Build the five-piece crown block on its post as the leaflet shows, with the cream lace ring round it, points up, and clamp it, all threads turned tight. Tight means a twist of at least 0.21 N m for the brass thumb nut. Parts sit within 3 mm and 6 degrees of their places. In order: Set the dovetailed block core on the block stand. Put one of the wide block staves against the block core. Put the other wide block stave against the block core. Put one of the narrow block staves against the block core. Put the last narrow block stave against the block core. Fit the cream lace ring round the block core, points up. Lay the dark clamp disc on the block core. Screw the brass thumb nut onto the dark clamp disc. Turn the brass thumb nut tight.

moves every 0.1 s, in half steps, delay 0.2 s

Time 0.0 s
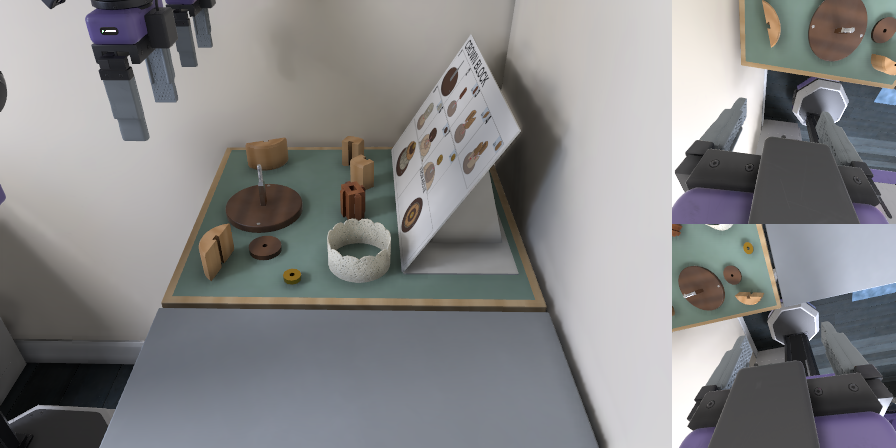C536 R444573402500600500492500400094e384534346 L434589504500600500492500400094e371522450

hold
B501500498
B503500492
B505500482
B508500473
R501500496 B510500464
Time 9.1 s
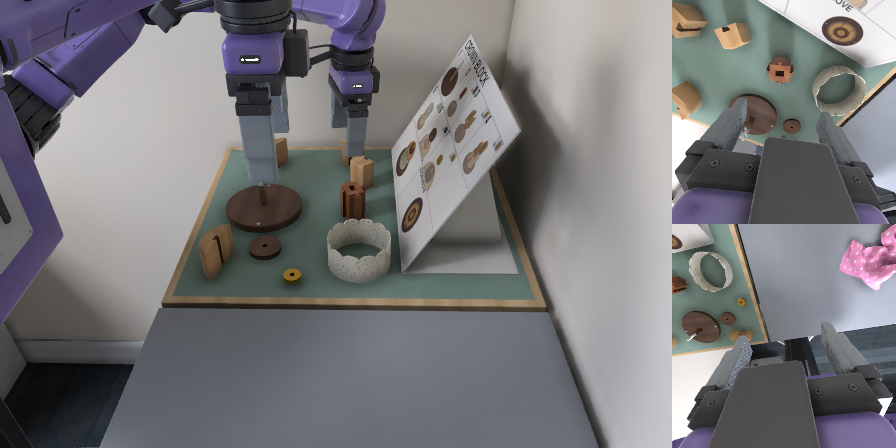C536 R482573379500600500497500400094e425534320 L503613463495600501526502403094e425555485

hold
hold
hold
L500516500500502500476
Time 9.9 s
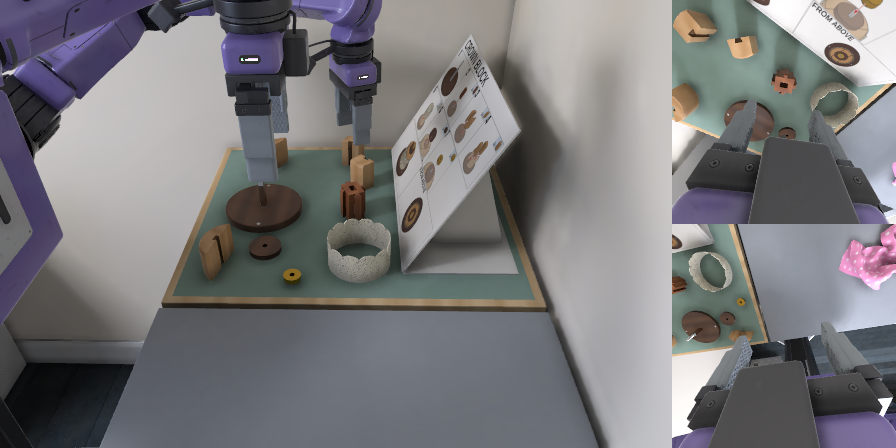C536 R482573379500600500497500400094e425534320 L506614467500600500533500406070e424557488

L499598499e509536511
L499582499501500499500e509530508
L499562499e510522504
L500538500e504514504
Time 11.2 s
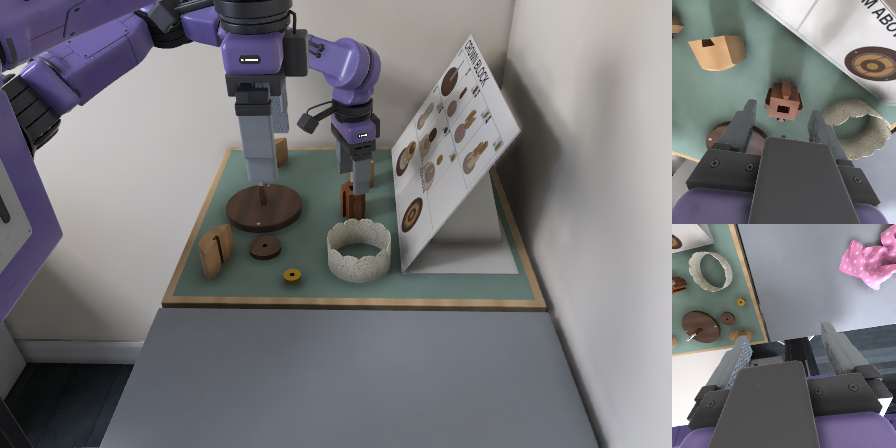C536 R482573379500600500497500400094e425534320 L506639467500600500533500406070e427566490

L500542500
L500528500
hold
hold
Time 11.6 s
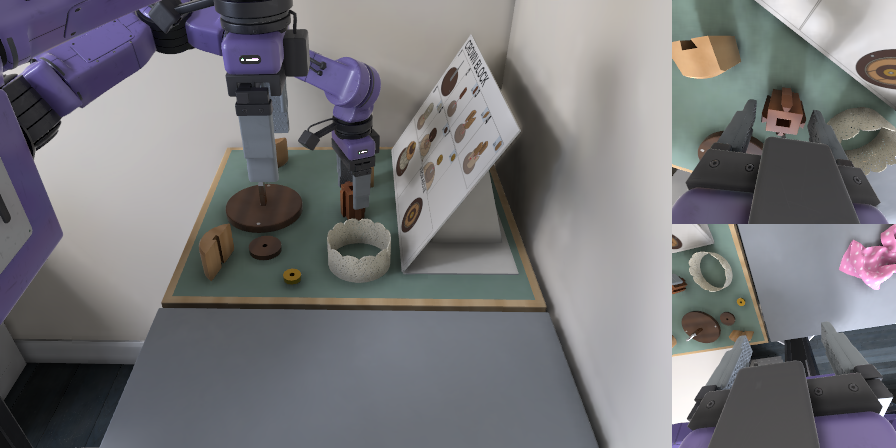C536 R482573379500600500497500400094e425534320 L505646467500600500533500406070e428568490

hold
hold
L499500499500500500472
hold
hold
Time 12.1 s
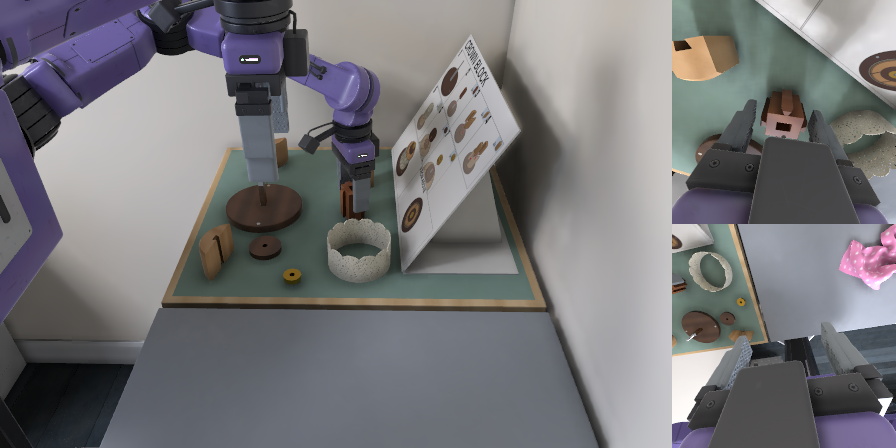C536 R482573379500600500497500400094e425534320 L505647467500600500533500406070e428569490

hold
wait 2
L500480500
L500458500e490492505
L500424500
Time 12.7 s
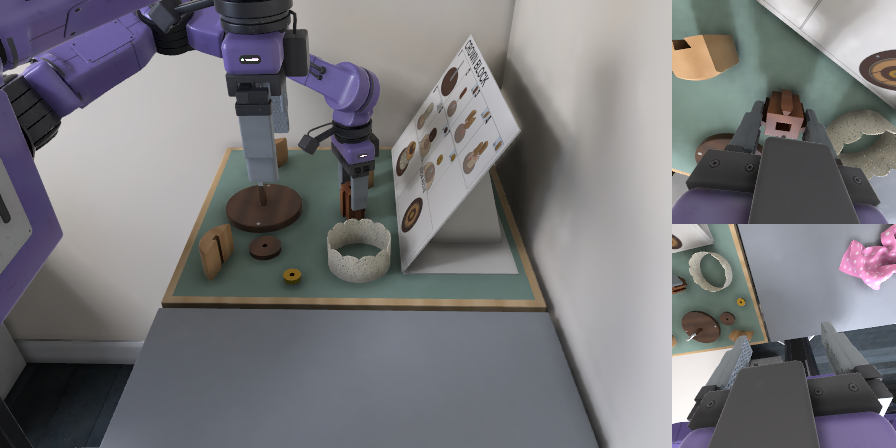C536 R482573379500600500497500400094e425534320 L505647467500600500533500406053e428569490

L499398499
L492382500500502500500
L480380501500504500500
L452400505501512501500e453472525
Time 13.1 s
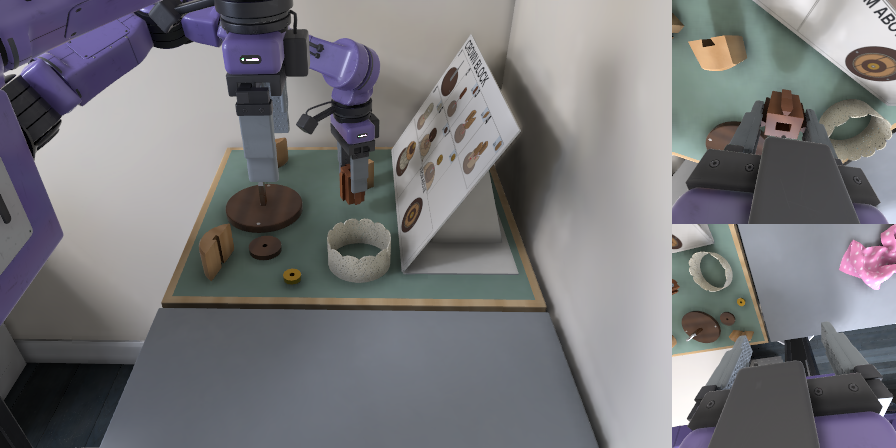C536 R482573379500600500497500400094e425534320 L505636467500600500533500406053e426566491

L424424510501520501500e434492546
L394456513500528503500
L375478517500532503500
L365494516500536503500
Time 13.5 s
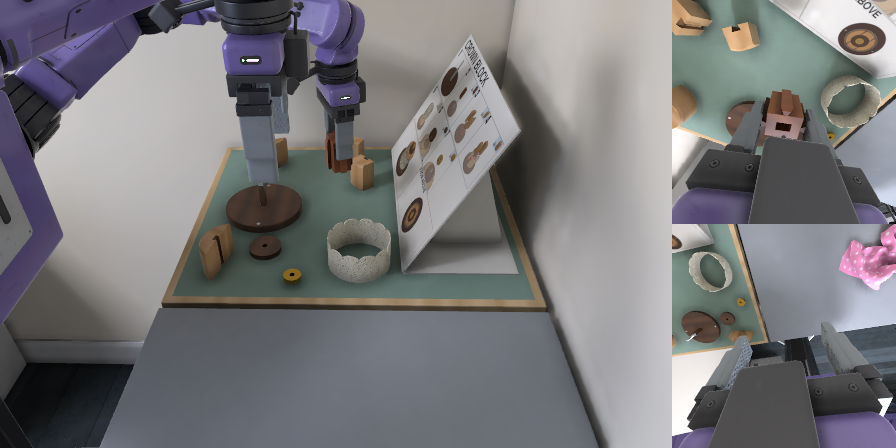C536 R482573379500600500497500400094e425534320 L498620468501600501527500404053e419561494

L362500516500536503500
L370502513500534503500
L386504510500530503500
L415512507500524503500
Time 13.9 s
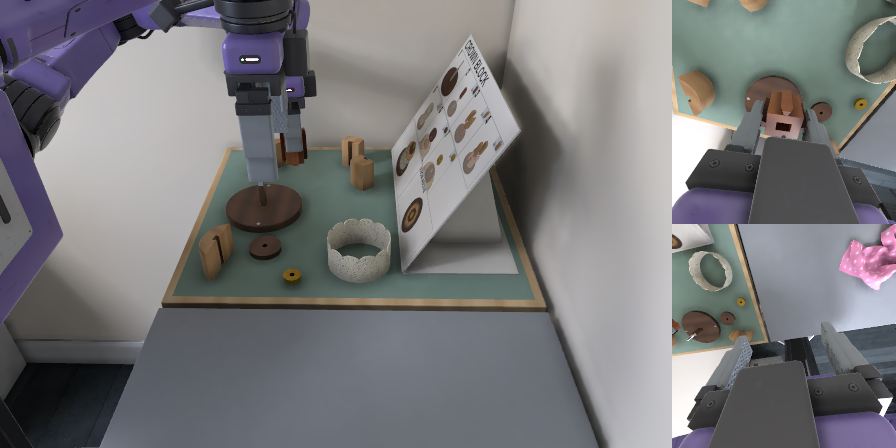C536 R482573379500600500497500400094e425534320 L476618471501600500508500400053e403567505

L445518504500516503500
L472518501
hold
hold
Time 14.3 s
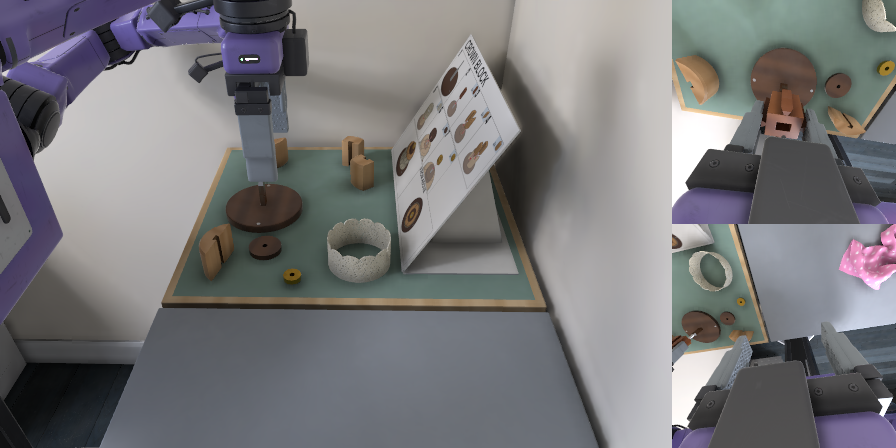C536 R482573379500600500497500400094e425534320 L463620472500600500495500400053e391581511

hold
hold
L497502500
L497504500
L497510500
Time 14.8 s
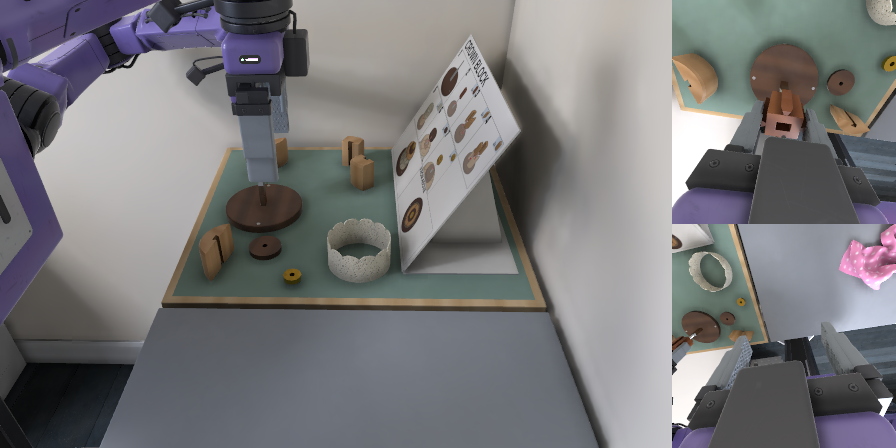C536 R482573379500600500497500400094e425534320 L462621472500600500495500400053e390583511

L499516501
L499530501
L500544500
L500558500
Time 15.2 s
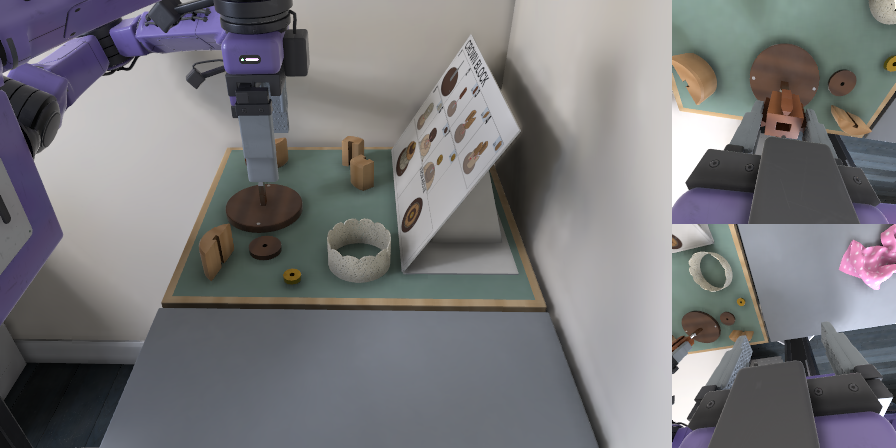C536 R482573379500600500497500400094e425534320 L462623472500600500495500400053e390584511

L500568500
L499574499
L499576499
L500566500
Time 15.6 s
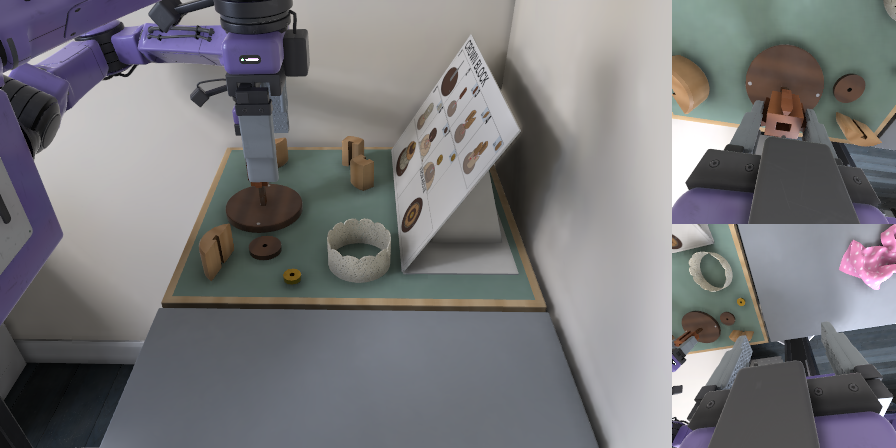C536 R482573379500600500497500400094e425534320 L462630472499600500495500400053e389586512

L500552500
L500532500
hold
hold
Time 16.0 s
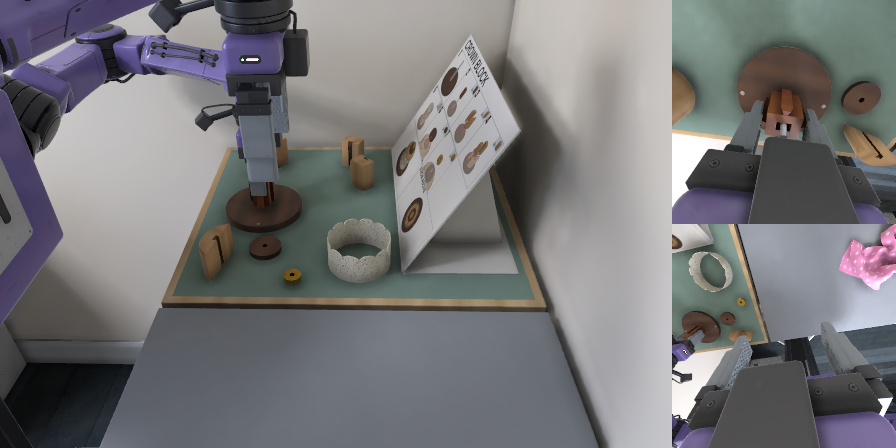C536 R482573379500600500497500400094e425534320 L462642472499600500495500400053e388588512

hold
hold
L500502500500500500513
hold
hold
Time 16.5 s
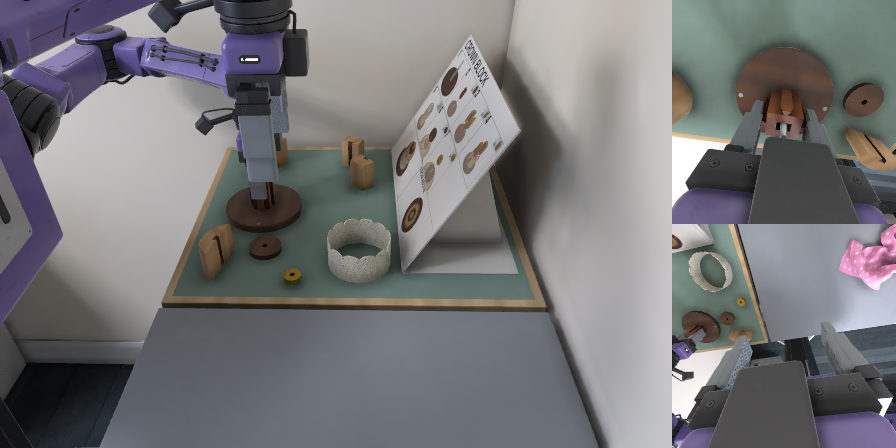C536 R482573379500600500497500400094e425534320 L462644472500600500495500400053e388589512

hold
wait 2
L500480500
L500460500
L500432497
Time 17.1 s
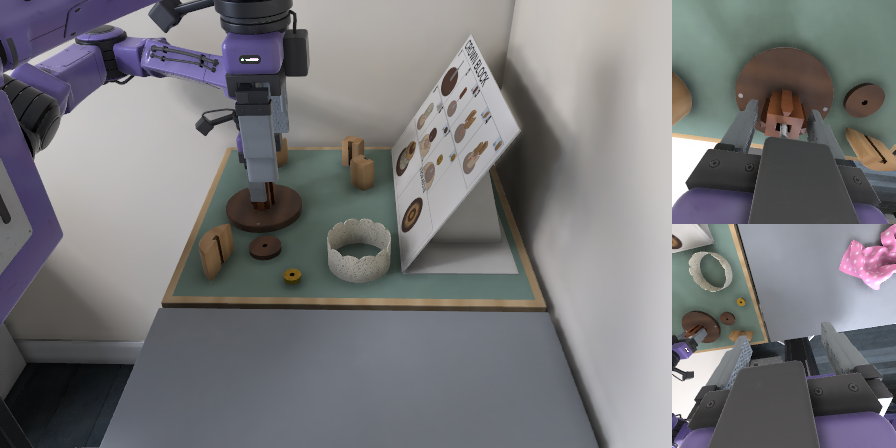C536 R482573379500600500497500400094e425534320 L462644472500600500495500400066e388589512

L498416493
L490420478501504501500
L485436457501508501500
L475462426500512500500
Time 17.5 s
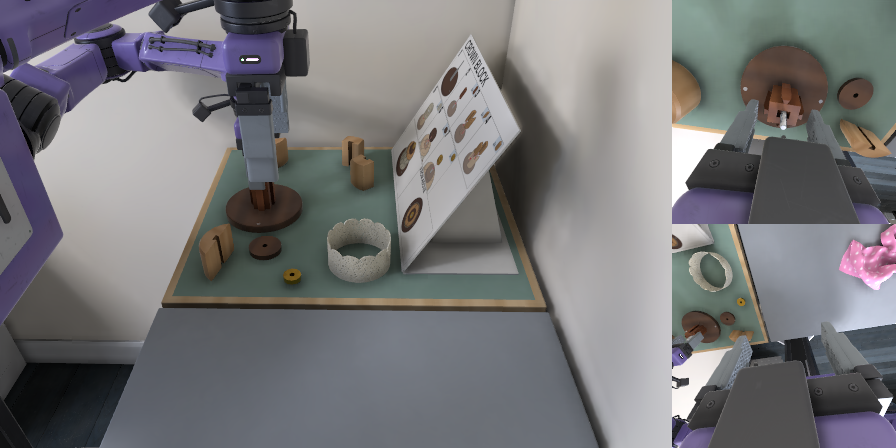C536 R482573379500600500497500400094e425534320 L462635472500600500495500400066e388588512

L465482401500518500500
L458494382500520500500
L455498373499522501528
L453502369499522501500e554424473
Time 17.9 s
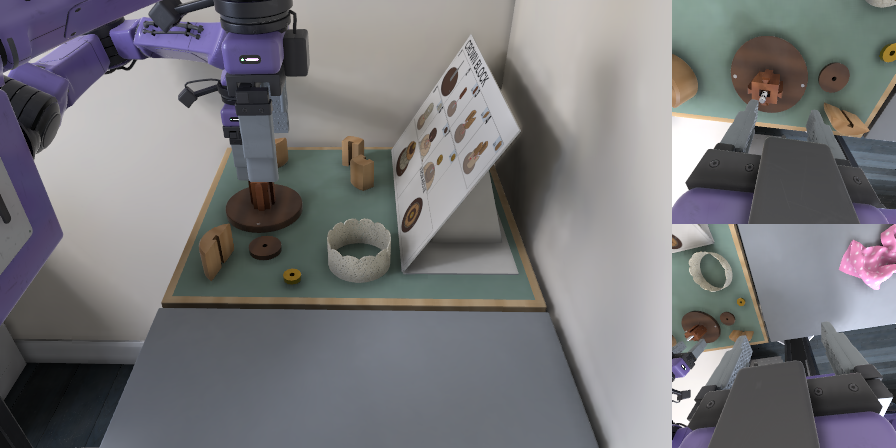C536 R482573379500600500497500400094e425534320 L460627465500600501490501400066e391582511

L455506373497522500500e558426466
L462522393497520500500e558444466
L470538417497514500500e551462470
L480548447497510500500
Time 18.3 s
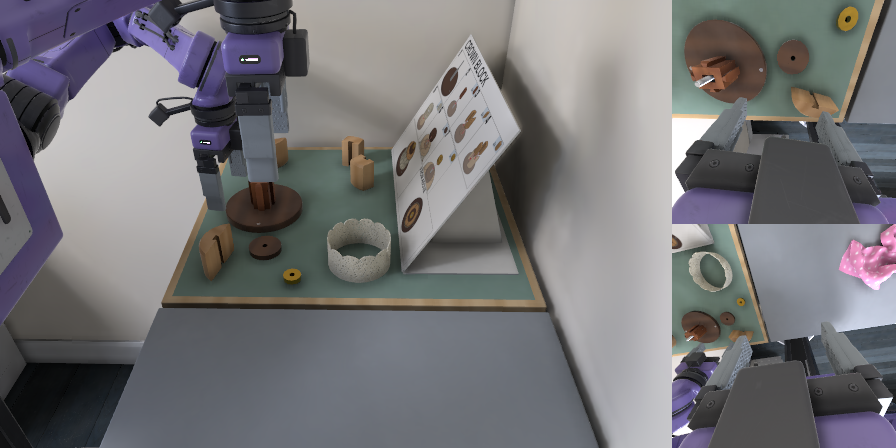C536 R482573379500600500497500400094e425534320 L452627442500600501477501403094e399570507

L490550472
L497536489
hold
hold
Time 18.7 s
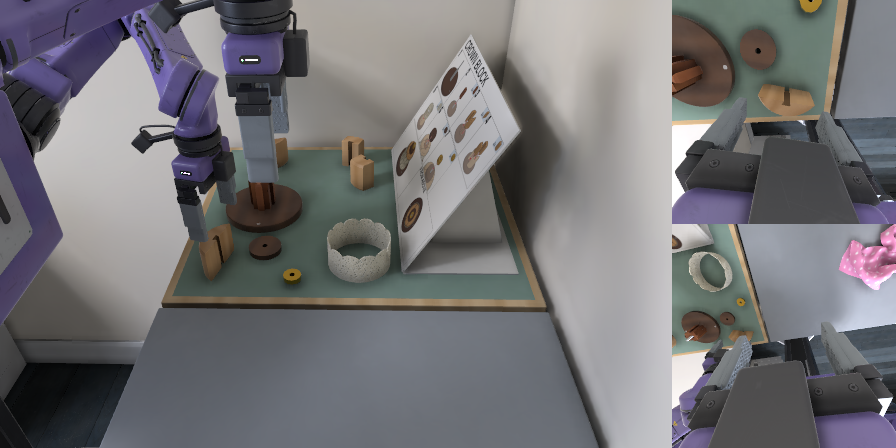C536 R482573379500600500497500400094e425534320 L448634432500600501471501404094e406565503

hold
hold
L499514499
L500528497
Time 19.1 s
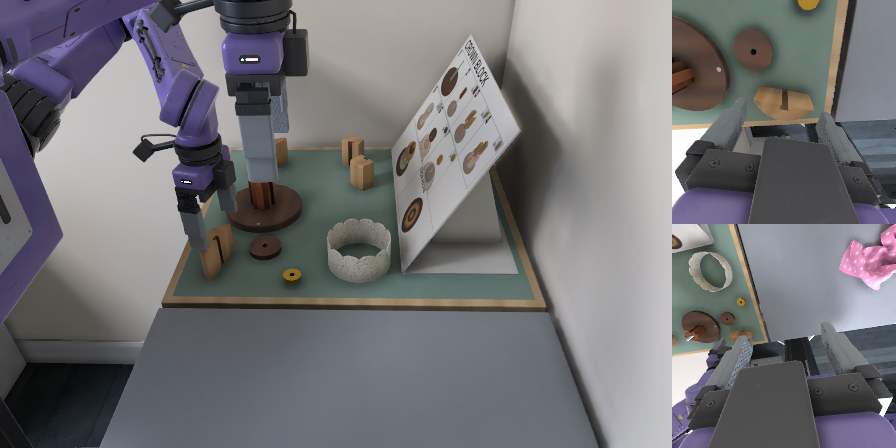C536 R482573379500600500497500400094e425534320 L448636431500600500470500404094e407565503

L500542497
L501544499
L500542500
L500538500
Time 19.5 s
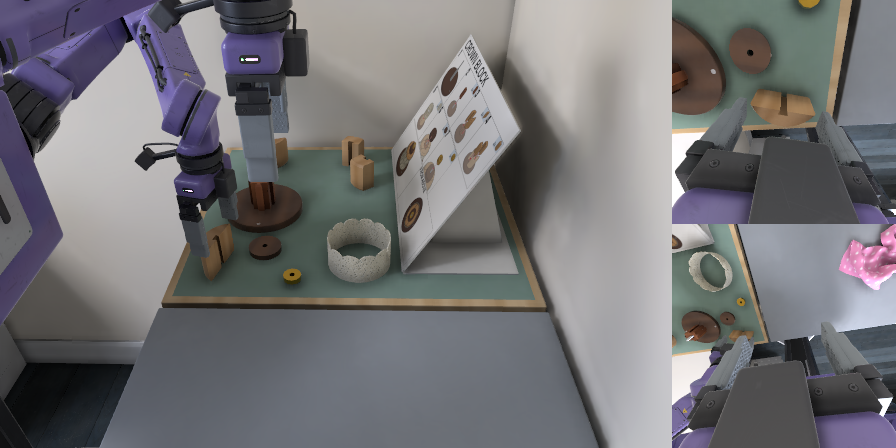C536 R482573379500600500497500400094e425534320 L448640431500600500470500405094e408566502

hold
L500514500
hold
hold
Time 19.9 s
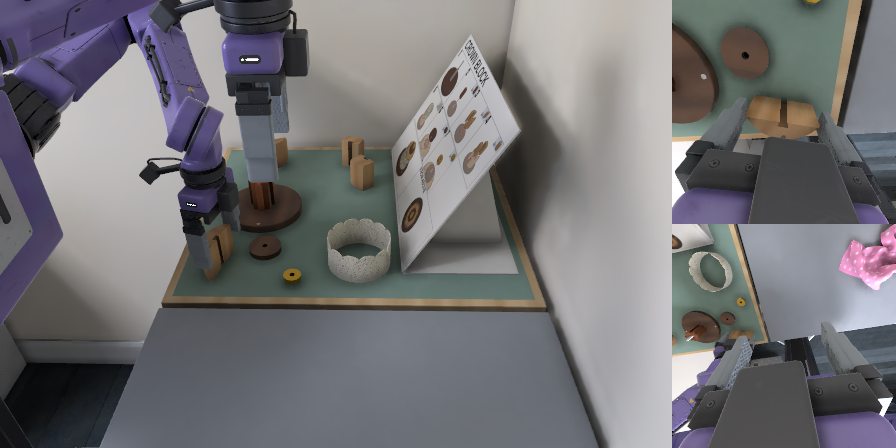C536 R482573379500600500497500400094e425534320 L448646431500600500470500405094e410567502

hold
L499500499500500500485
hold
hold
hold
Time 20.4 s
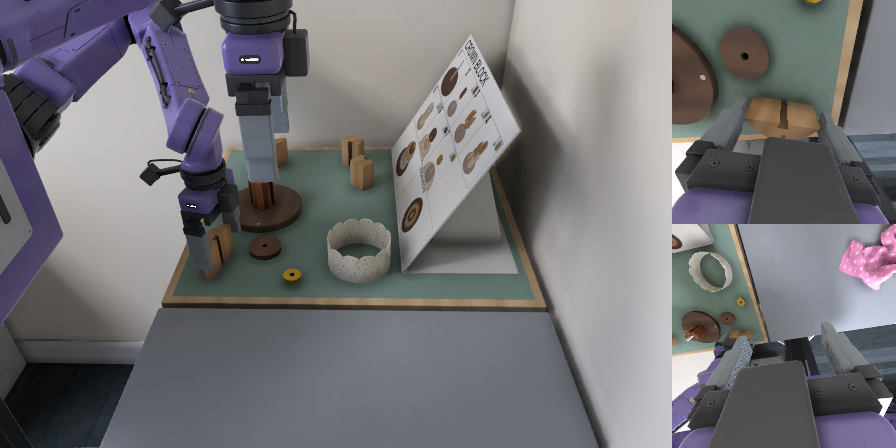C536 R482573379500600500497500400094e425534320 L448646431500600500470500405090e410567502

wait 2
L500478500
L500454500e486492504
L500418500e476484506
L501392501e472476504
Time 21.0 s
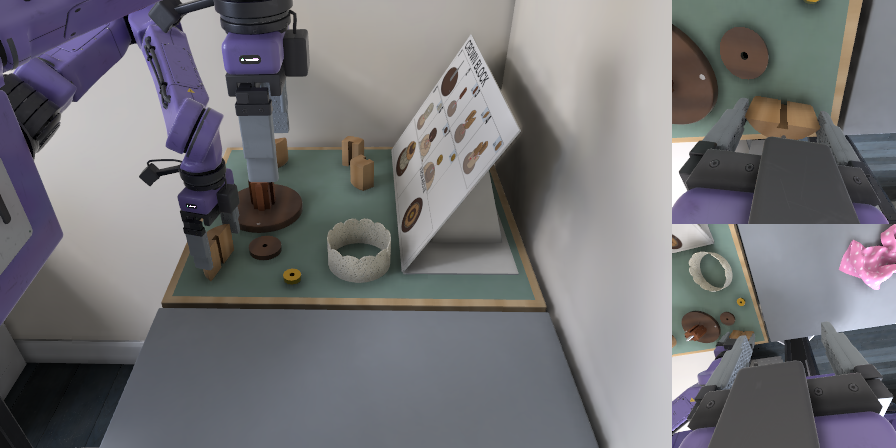C536 R482573379500600500497500400094e425534320 L448646431500600500470500405090e410567502

L503378511500508500500e466476505
L507380525501520501500e464486510
L516404554501546501500
L526434585501568501500
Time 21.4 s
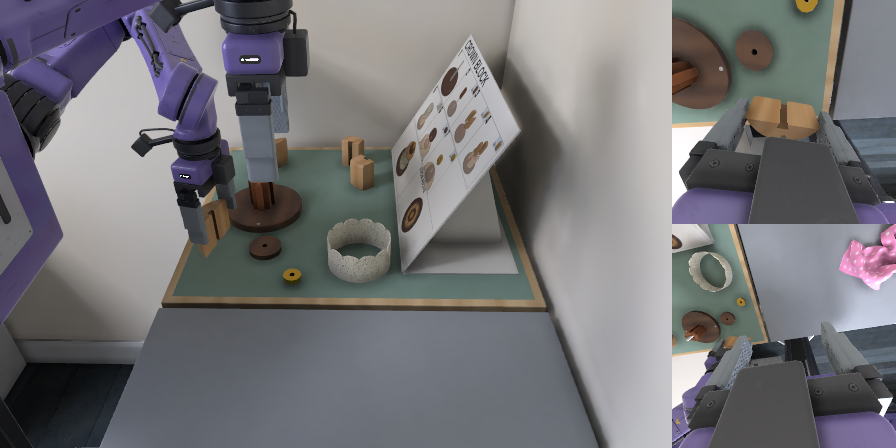C536 R482573379500600500497500400094e425534320 L448631431501600500470500405090e406564503

L534464611501588501500
L538484628501600501500
L540496635503606500500
L540500635503608500500
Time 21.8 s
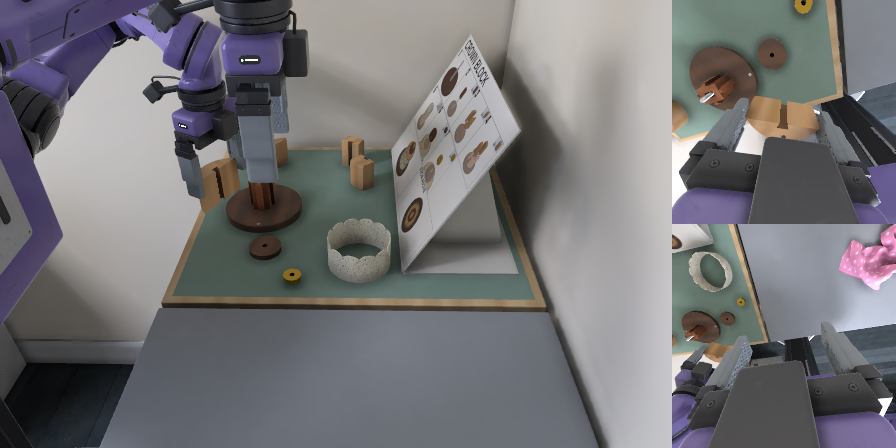C536 R482573379500600500497500400094e425534320 L451618442500600500442500419090e398570507

L540502632503606500500
L535506626503600500500
L529522602503580500500
L519538574503558500500
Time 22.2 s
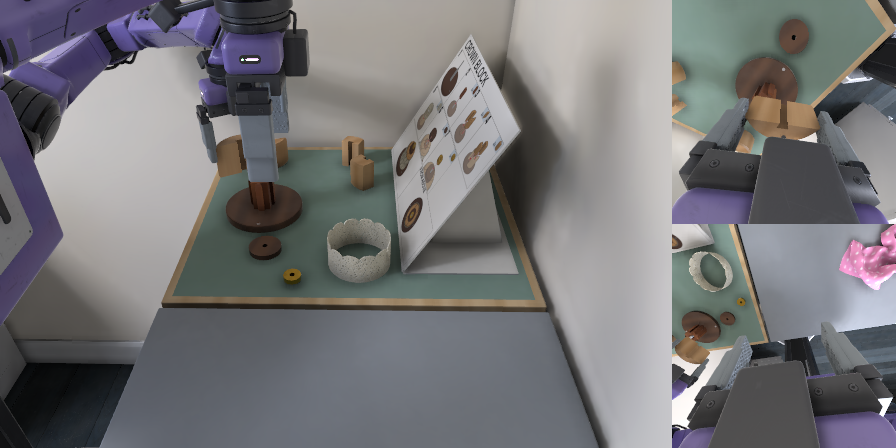C536 R482573379500600500497500400094e425534320 L458617463500600499406500465090e391582511

L512550543503534500500
L505550521
L502536507
L500520503
